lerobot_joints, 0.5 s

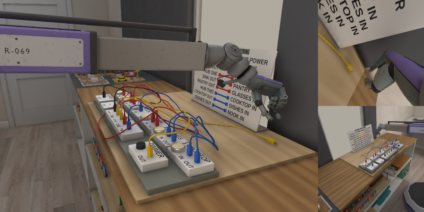R joints 9 85 278 -37 -49 3, 890 -239 948, -9 -56 -82, 99 -16 0, 7, tips 15 29 122, 15 66 123, 6 36 86, -9 31 79, -18 33 70. Torso joints 686. Base. Camera 205 -663 1212, 51 81 -30, 84 -54 -1
{"j1.pos": 9.3, "j2.pos": 85.2, "j3.pos": 278.0, "j4.pos": -36.6, "j5.pos": -49.1, "j6.pos": 3.4, "grip.pos": 7, "thumb_x.pos": 14.9, "thumb_y.pos": 29.1, "thumb_z.pos": 121.7, "index_x.pos": 15.2, "index_y.pos": 65.7, "index_z.pos": 122.7, "middle_x.pos": 6.1, "middle_y.pos": 36.3, "middle_z.pos": 86.3, "ring_x.pos": -9.0, "ring_y.pos": 31.5, "ring_z.pos": 79.0, "little_x.pos": -18.2, "little_y.pos": 32.7, "little_z.pos": 70.5, "t1.pos": 686.5, "forward.pos": 0.0, "left.pos": 0.0, "turn_left.pos": 0.0}

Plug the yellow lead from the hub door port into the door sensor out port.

{"j1.pos": 8.7, "j2.pos": 82.7, "j3.pos": 288.9, "j4.pos": -38.3, "j5.pos": -47.5, "j6.pos": 6.2, "grip.pos": 8, "thumb_x.pos": 14.8, "thumb_y.pos": 29.2, "thumb_z.pos": 121.7, "index_x.pos": 14.6, "index_y.pos": 66.3, "index_z.pos": 122.5, "middle_x.pos": 5.8, "middle_y.pos": 36.3, "middle_z.pos": 85.7, "ring_x.pos": -8.2, "ring_y.pos": 31.6, "ring_z.pos": 78.8, "little_x.pos": -17.9, "little_y.pos": 32.8, "little_z.pos": 70.7, "t1.pos": 686.5, "forward.pos": 0.0, "left.pos": 0.0, "turn_left.pos": 0.0}
